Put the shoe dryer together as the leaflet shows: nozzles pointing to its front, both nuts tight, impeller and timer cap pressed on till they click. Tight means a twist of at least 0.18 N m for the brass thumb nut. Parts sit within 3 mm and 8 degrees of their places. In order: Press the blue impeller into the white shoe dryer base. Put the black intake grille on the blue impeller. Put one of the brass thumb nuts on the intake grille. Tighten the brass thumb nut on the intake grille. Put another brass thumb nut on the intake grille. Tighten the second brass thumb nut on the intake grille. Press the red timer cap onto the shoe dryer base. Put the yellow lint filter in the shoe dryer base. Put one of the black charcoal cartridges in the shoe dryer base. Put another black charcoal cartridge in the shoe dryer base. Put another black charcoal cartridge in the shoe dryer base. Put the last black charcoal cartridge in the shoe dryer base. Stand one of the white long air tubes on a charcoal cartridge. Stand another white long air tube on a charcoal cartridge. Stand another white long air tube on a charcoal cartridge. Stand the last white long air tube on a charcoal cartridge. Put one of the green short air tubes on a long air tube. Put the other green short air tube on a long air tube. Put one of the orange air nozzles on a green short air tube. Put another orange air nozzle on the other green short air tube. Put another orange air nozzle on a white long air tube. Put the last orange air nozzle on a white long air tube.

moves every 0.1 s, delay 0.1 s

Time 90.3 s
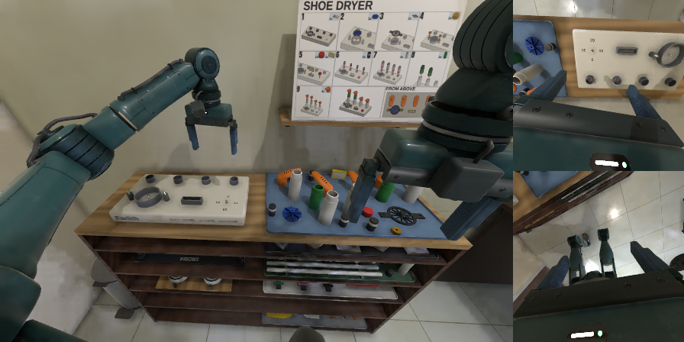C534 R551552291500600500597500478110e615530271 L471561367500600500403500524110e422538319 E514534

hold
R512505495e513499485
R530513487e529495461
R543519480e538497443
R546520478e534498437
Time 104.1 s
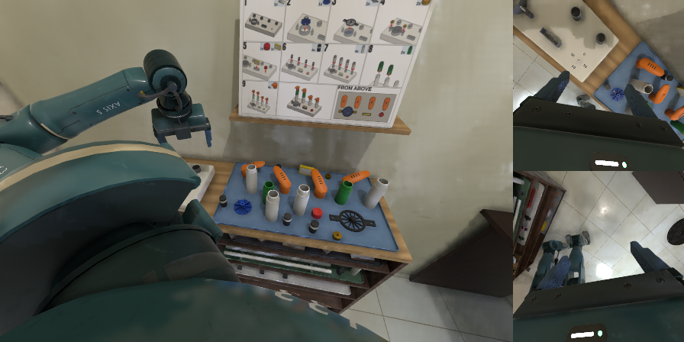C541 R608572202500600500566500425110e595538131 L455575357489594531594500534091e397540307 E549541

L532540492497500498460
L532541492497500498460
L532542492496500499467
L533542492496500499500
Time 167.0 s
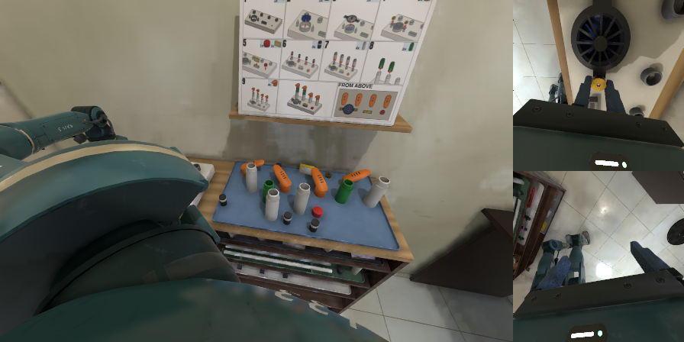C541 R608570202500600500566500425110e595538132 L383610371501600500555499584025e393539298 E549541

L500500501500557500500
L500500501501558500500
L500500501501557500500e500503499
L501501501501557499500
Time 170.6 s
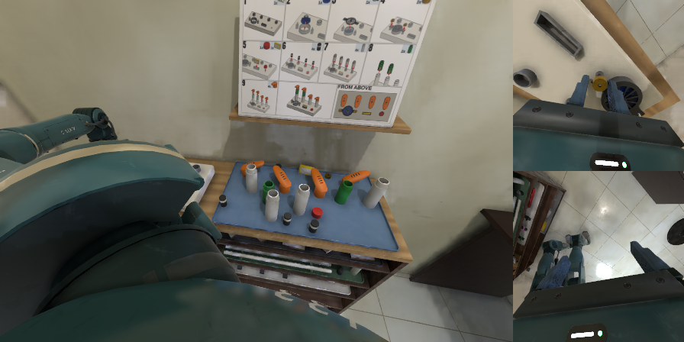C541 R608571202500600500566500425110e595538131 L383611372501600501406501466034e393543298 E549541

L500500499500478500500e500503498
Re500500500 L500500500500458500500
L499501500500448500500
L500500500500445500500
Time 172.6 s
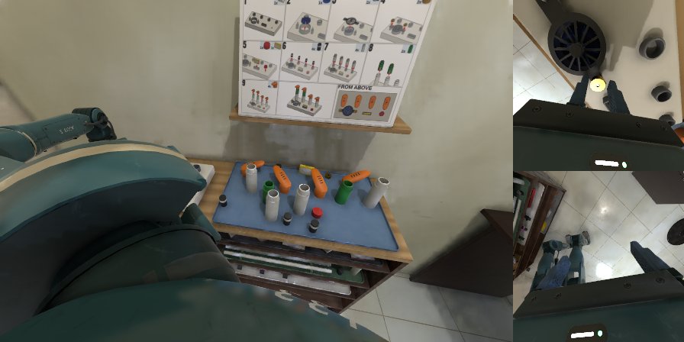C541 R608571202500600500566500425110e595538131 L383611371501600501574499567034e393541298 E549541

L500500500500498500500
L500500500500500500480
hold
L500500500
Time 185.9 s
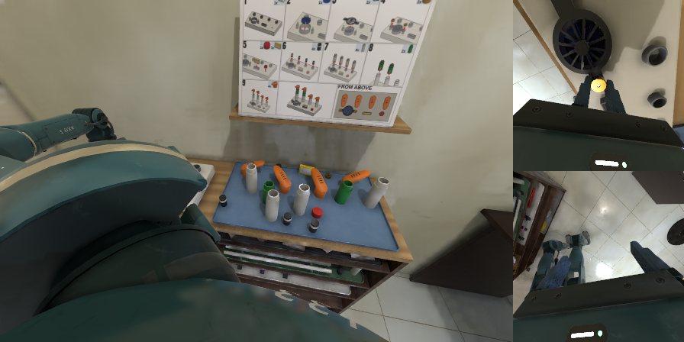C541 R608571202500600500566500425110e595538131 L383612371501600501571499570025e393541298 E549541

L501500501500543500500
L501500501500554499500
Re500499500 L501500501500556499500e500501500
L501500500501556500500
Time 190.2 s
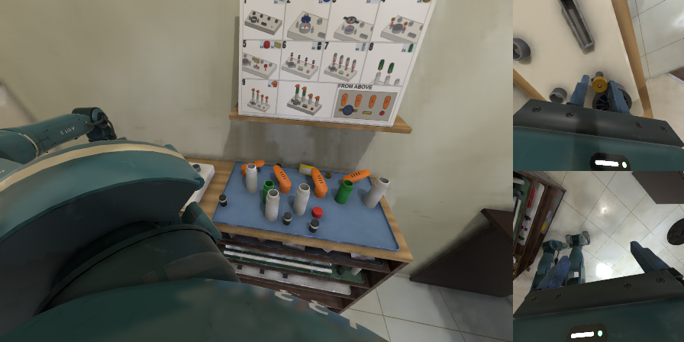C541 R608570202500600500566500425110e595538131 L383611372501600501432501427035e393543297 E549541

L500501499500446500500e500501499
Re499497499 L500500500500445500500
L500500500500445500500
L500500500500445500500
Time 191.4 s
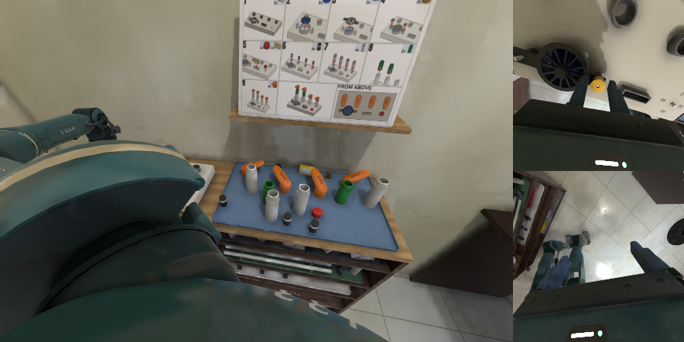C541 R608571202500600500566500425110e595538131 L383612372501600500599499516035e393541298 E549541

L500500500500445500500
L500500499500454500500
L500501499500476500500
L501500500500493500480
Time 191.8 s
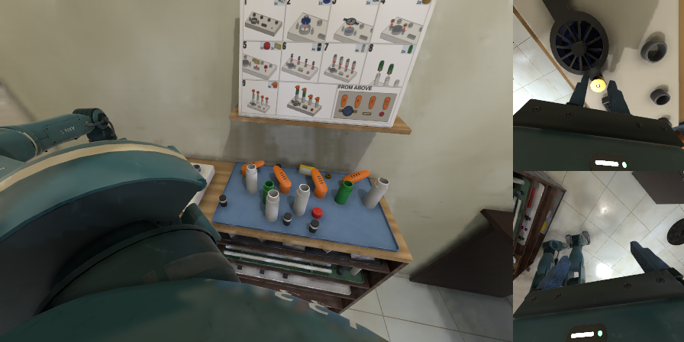C541 R608571202500600500566500425110e595538131 L383612371501600501573499569035e394541298 E549541

L500500500
hold
hold
L501500501500502500500
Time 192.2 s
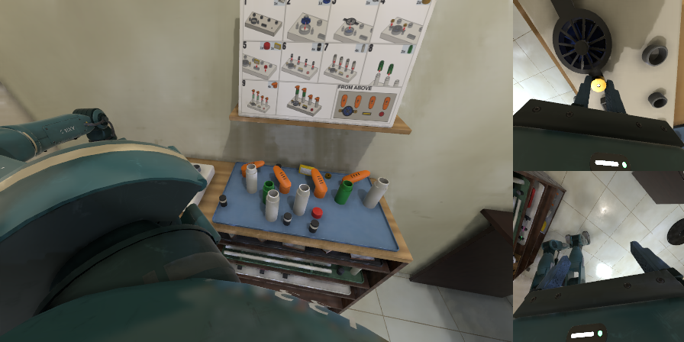C541 R608571202500600500566500425110e595538131 L383612371501600500571499570025e393541298 E549541

L501500501500520499500e500506501
L501500501500541499500
L500501501501553500500
L501501501501556500500e500500498
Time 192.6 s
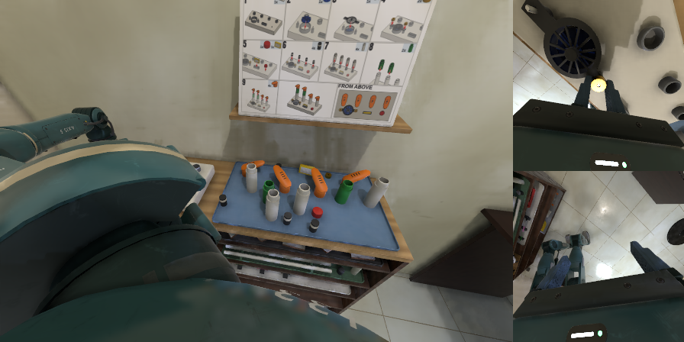C541 R608570202500600500566500425110e595538131 L383611371501600500595499530025e393541298 E549541

L501501501500557499500
L501501501500556499500e500503501
Re500502500 L501501501500557499500
L501501500500556499500e500505500
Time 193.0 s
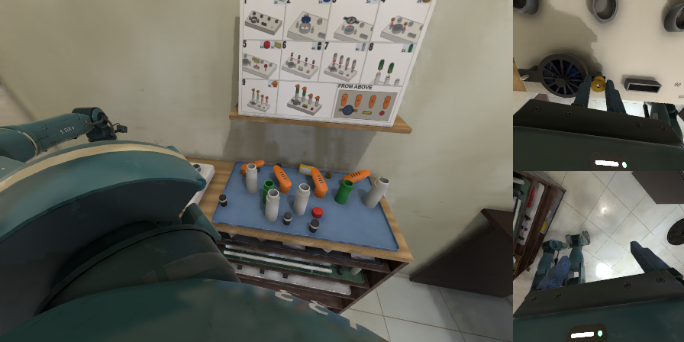C541 R608570202500600500566500425110e595537132 L383610372501600501592500461025e393541298 E549541

L501501500500555499500
L500501499500556499500
L500501500500555500500e500502500
L501501500500556500500
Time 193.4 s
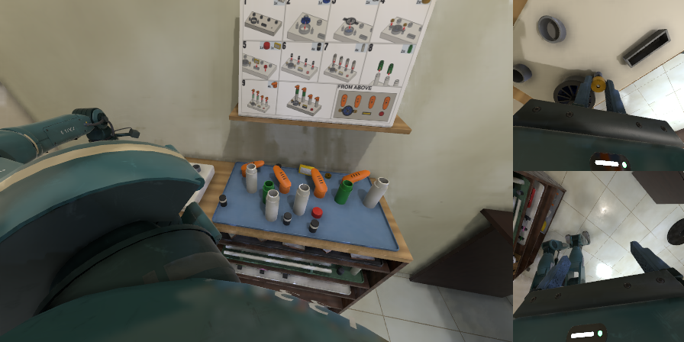C541 R608571202500600500566500425110e595538131 L383612371501600500537500407025e393542298 E549541

L500501500500557499500
L500501500500556499500e500503501
L500501501500556500500
L499501501500554500500
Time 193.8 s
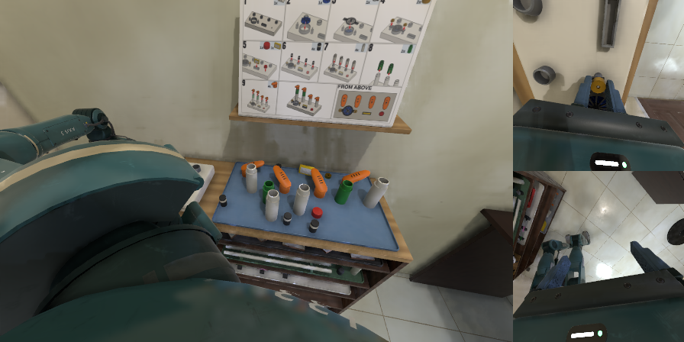C541 R608571202500600500566500425110e595538131 L383611371501600500449501414025e393543298 E549541

L500501501500536500500
L500501501500515500500
hold
L500501502
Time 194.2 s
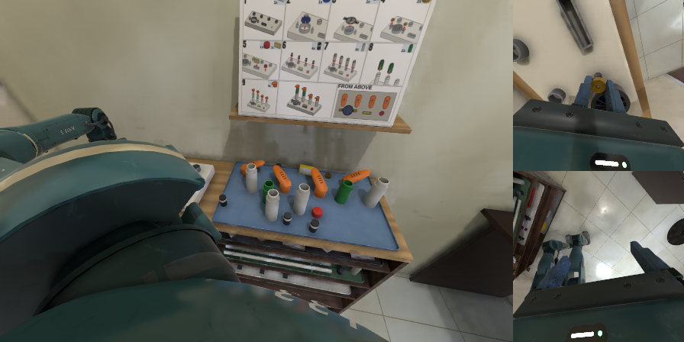C541 R608571202500600500566500425110e595538131 L383611371501600500425501434025e393542298 E549541

L500501502501502500500e500504499
L500501502501511500500e500504499
L500501502501521500500
L500501502501518500500
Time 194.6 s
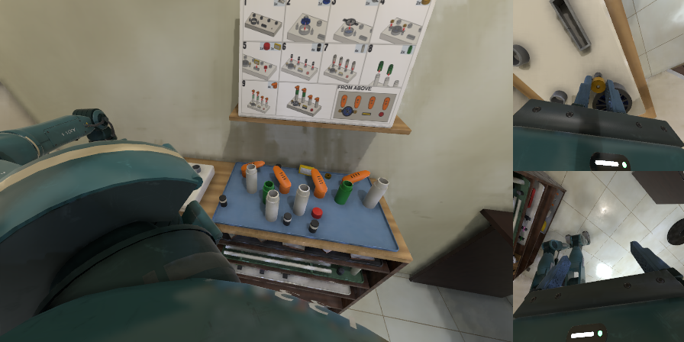C541 R608571202500600500566500425110e595538131 L383612371501600500418501442025e393544298 E549541

L500501502500508500500
hold
hold
hold
hold
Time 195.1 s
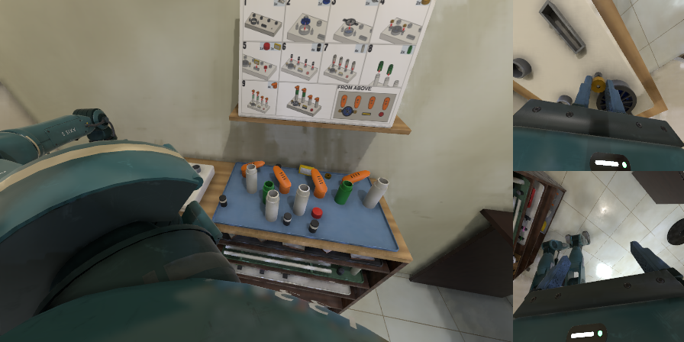C541 R608571202500600500566500425110e595538131 L383612371501600500412500452024e393543298 E549541

L501501502501509499500
L501501502501517499500
L501501502501514500500
hold
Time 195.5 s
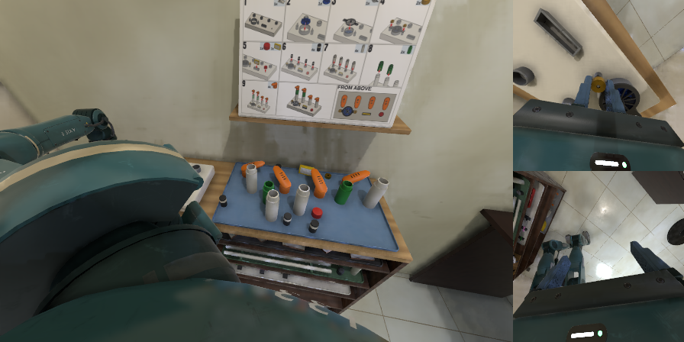C541 R608571202500600500566500425110e595538131 L383612371501600500406501466025e393543298 E549541

hold
L501501501500500499514
L501501501500500499510
L500501501500500500500
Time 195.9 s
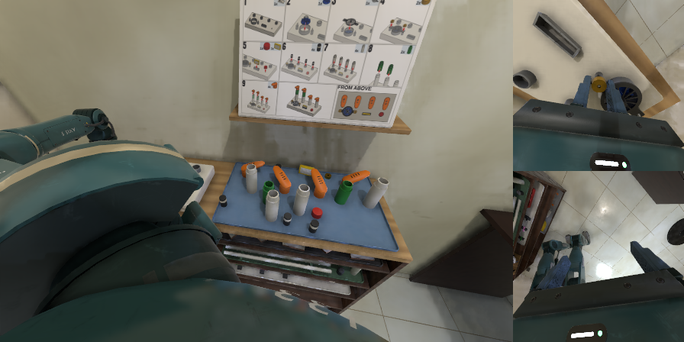C541 R608571202500600500566500425110e595538131 L384612371501600500406501467035e393543298 E549541

hold
L499501500500496500500
L499501500500478500500e500504499
L499501499500458500500
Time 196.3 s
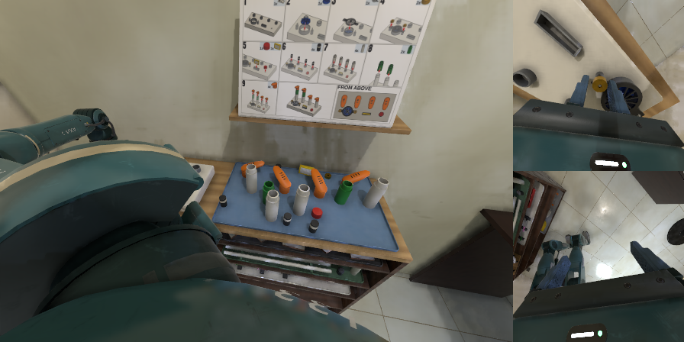C541 R608571202500600500566500425110e595538131 L383612372501600501407501462035e393543298 E549541

L500501499500447500500
L500501499499445500500e500499501
L501501499499444500500
L500501500500445500500e500502500
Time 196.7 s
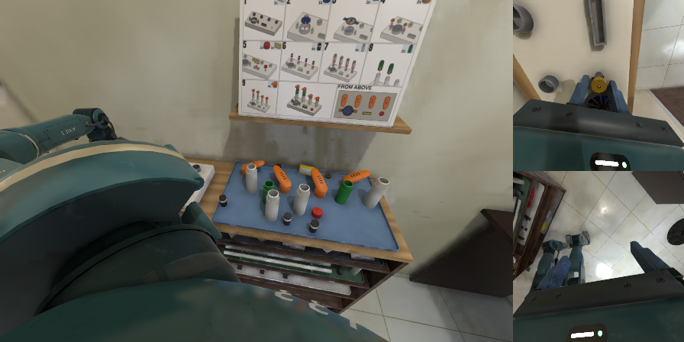C541 R608570202500600500566500425110e595538131 L383611371501600500467500406035e393542298 E549541

L500500500500445500500
L500500500500445500500e500501500
L500500500500445500500
L500499500500444500500
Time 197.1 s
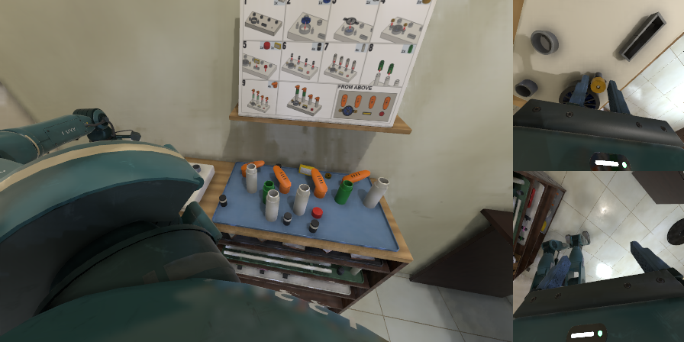C541 R608571202500600500566500425110e595538131 L384612372501600501535500406035e393543298 E549541

L499500498499445500500e500500501
L497500495499445500500
L497501495499444501500
L499501499499444500500e500500501
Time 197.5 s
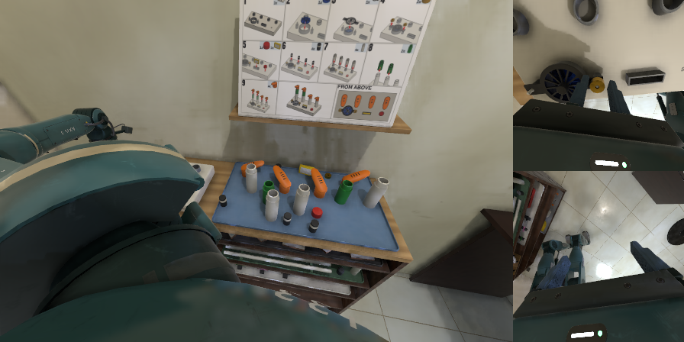C541 R608571202500600500566500425110e595538131 L383612371501600501592499460035e393543298 E549541

L500501501500445500500
L499501500500445500500
L499501499499445500500e500498501
Re500498500 L500501500499448500500
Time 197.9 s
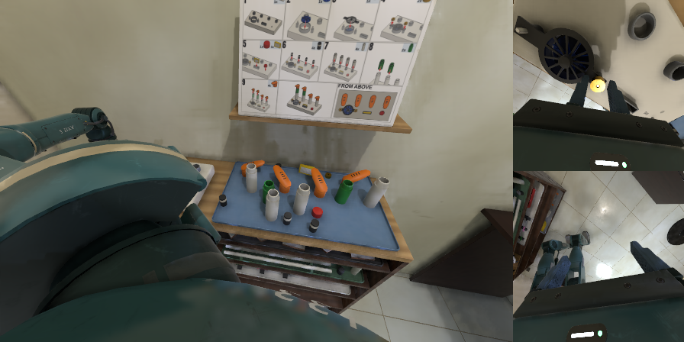C541 R608570202500600500566500425110e595538131 L383611371501600501593499537035e393541298 E549541

L501501500500467500500e500502499
L500501500500487500480
hold
hold
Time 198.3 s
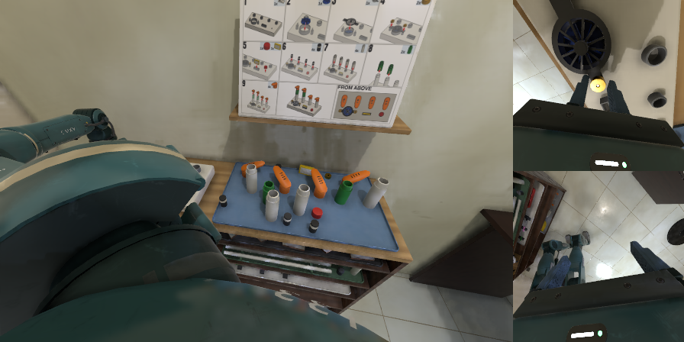C541 R608571202500600500566500425110e595538131 L383612371501600500571499570030e393542298 E549541

hold
hold
hold
L501501501500512500500
L501501501500533500500
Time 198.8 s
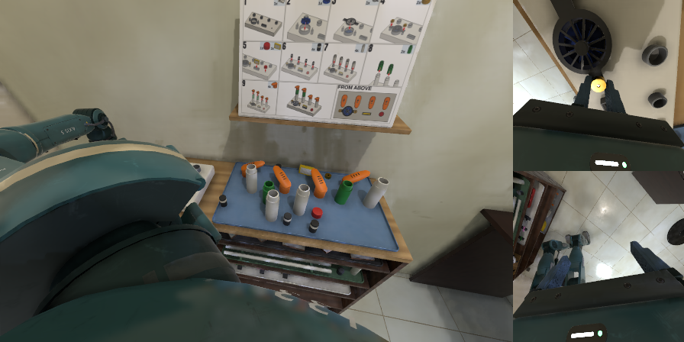C541 R608571202500600500566500425110e595538131 L383612371501600500572499569025e393542298 E549541

L501501501501550499500e500502498
Re500501500 L501501501500556499500
L501501501500557500500
L501501501500558499500
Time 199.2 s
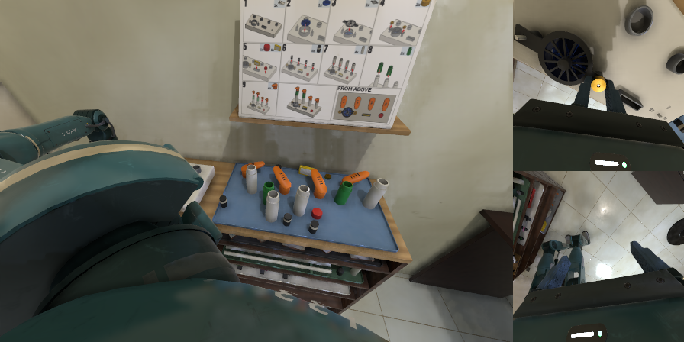C541 R608571202500600500566500425110e595538131 L383611371500600500600500498025e393543298 E549541

L501501501500557499500
L501501501500556499500e500502501
Re500500500 L501501500500556499500
L501501500500555499500e500504499
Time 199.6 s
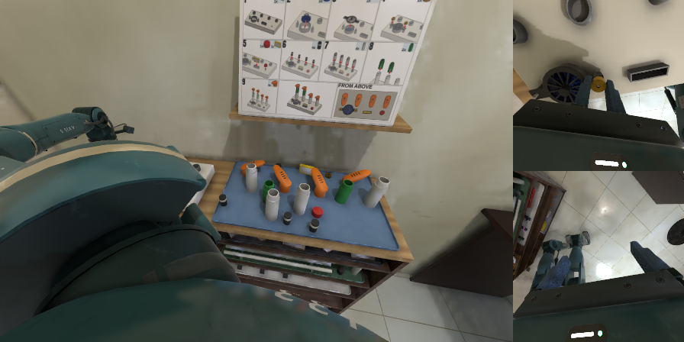C541 R608570202500600500566500425110e595537132 L383610371500600500575500434025e393541298 E549541

L501501500500556499500
L500501500500556499500
L500501500500556499500e500503502
L500501501500557499500
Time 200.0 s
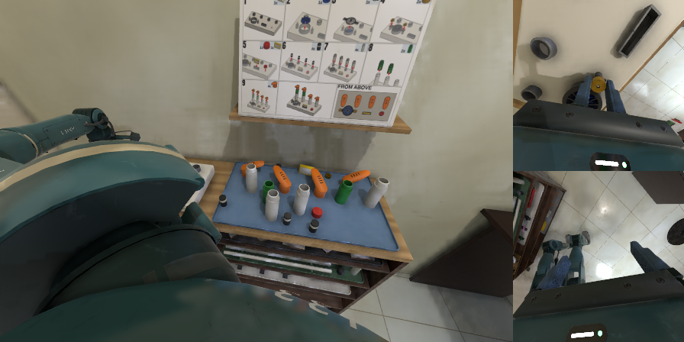C541 R608571202500600500566500425110e595538131 L383611371501600500505500400025e393542298 E549541

L500501501500556500500
L500501501500556500500e501502499
Re500499500 L501501501500544500500
L500502501500522500500
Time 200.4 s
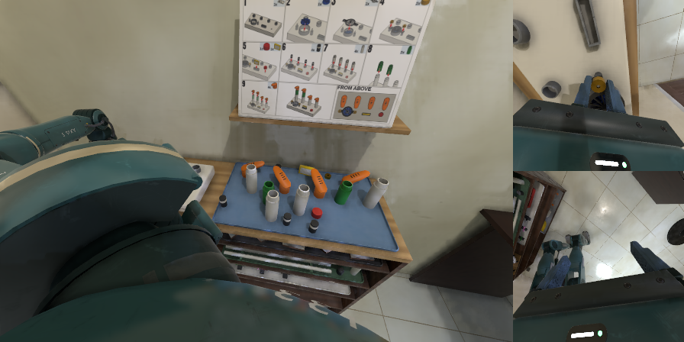C541 R608572202500600500566500425110e595538131 L383613371501600500429501430025e393545298 E549541

hold
hold
hold
L500501502501512500500
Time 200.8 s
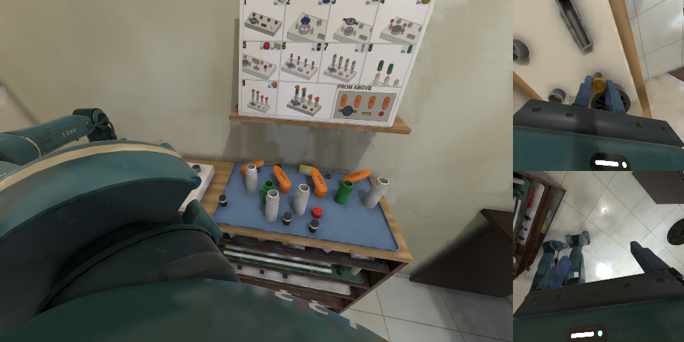C541 R608571202500600500566500425110e595538131 L383612371501600500425500434025e393544298 E549541

L500501502501523499500
L500501502500518499500
L501502502500508500500
hold
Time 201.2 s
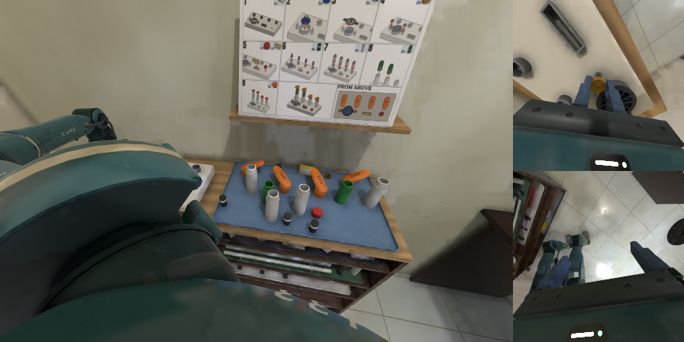C541 R608571202500600500566500425110e595538131 L383612371501600500412501453025e393544298 E549541

hold
hold
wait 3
L501502502501508499500
L501501502501515499500
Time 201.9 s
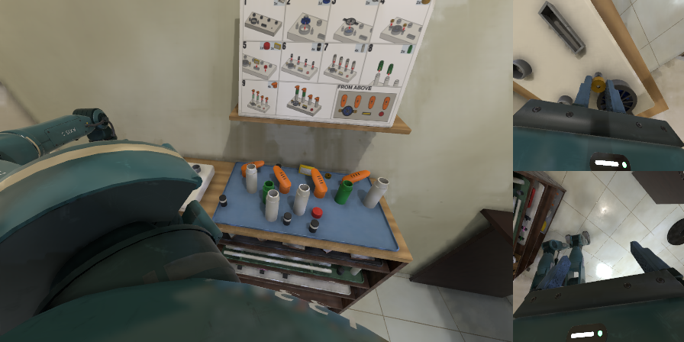C541 R608571202500600500566500425110e595538131 L383612371501600500412500453025e393544298 E549541

L501502502500513500500
hold
hold
hold
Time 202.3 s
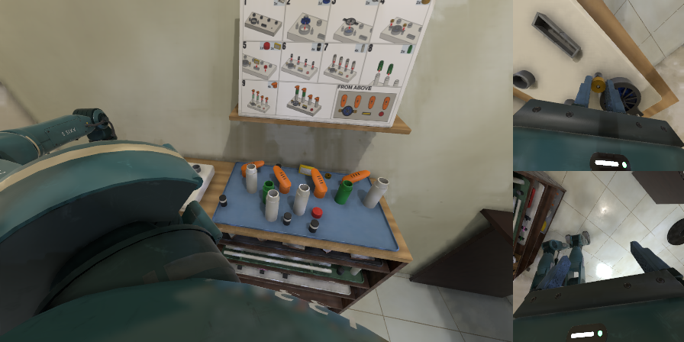C541 R608571202500600500566500425110e595538131 L383612371500600500406500467024e393543298 E549541

L501501502501501499515
L501501502501500499510
hold
L499502501500500500500
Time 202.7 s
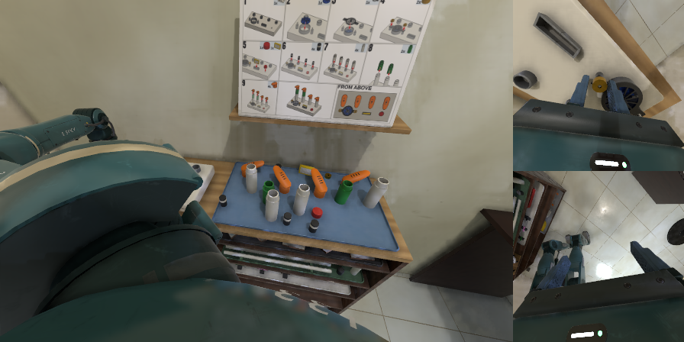C541 R608571202500600500566500425110e595538131 L383612371501600500406501467034e393544297 E549541

L499502500500496500500
L499502501500478500500
L499502500500457500500e500501499
L499502499500446500500
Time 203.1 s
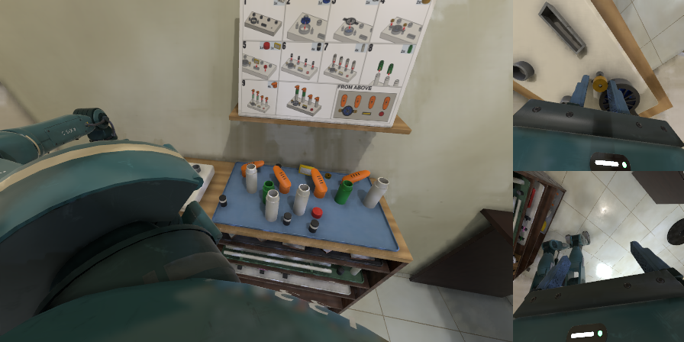C541 R608571202500600500566500425110e595538131 L383612372501600501420501441034e393544298 E549541

L499501498500445500500
L500502499499445500500e500501501
L500501499500444499500
L500499500500444500500
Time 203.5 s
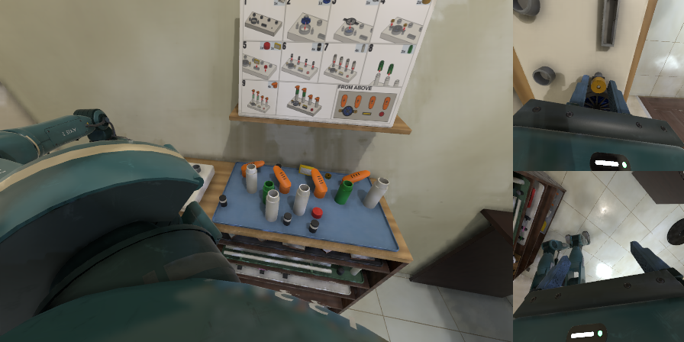C541 R608570202500600500566500425110e595538131 L383612371501600500486501401034e393543298 E549541

L500499500500445500500e500500501
L500501501500445500500
L500501500500445500500
L499500498499445500500e500499499
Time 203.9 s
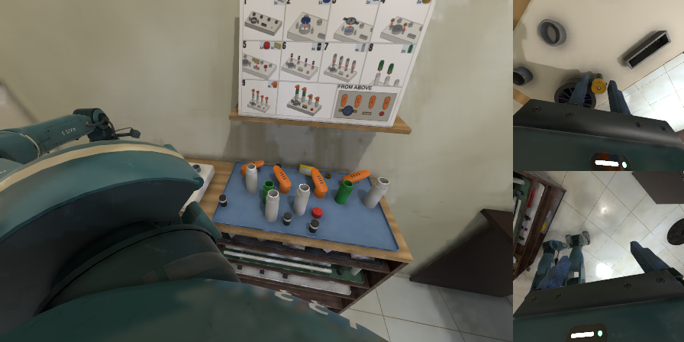C541 R608571202500600500566500425110e595538131 L384612372502600501560500420036e394542298 E549541

L498500495499444501500
L495500492498443501500e499500498
L494500491497444500500e499500499
Re500501500 L495500491497444500500e499499498
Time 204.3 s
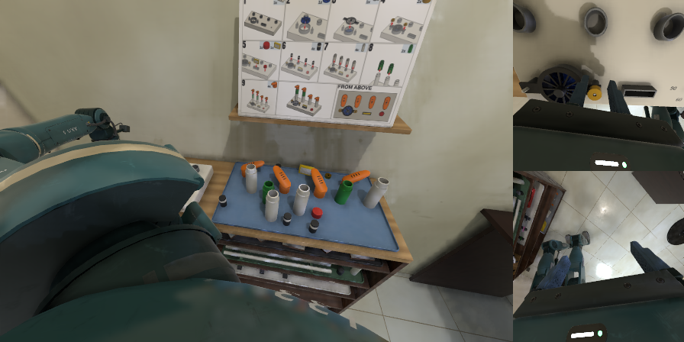C541 R608571201500600499566500425110e595538131 L384612373502600502597499477035e394542298 E549541

L496500492497443501500e500497497
L497500491497443500500e500496499
Re500501500 L499500492498447500481e500498499
L500500492498465500500
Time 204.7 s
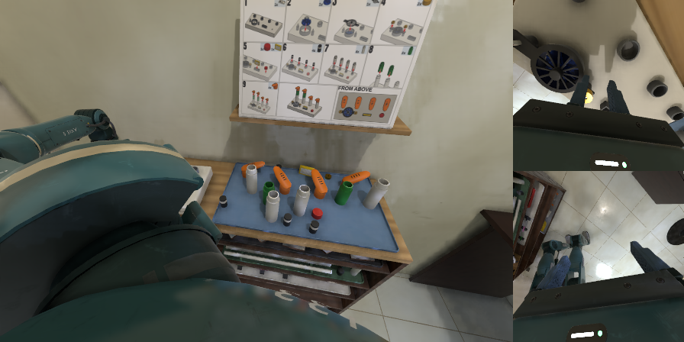C541 R608572202500600499566500425110e595538131 L383613373501600503580498560029e394543298 E549541

hold
L503500496498497499500
L502500498498503499500
L502500498498522499500
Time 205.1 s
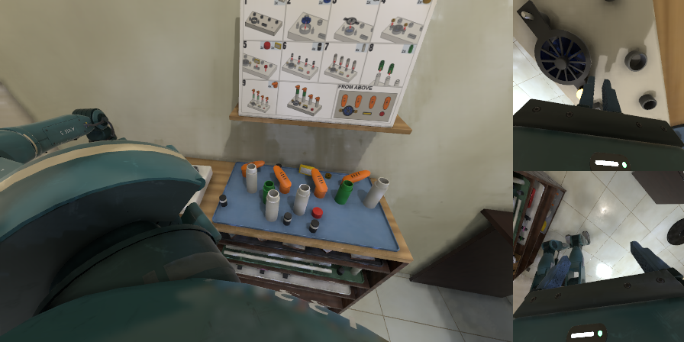C541 R608571202500600500566500425110e595538131 L383612372501600502572498569015e393542297 E549541

L501500498499542500500e500502501
L499500499500554500500
L500500500500556500500
L500500500500555500500e500503501
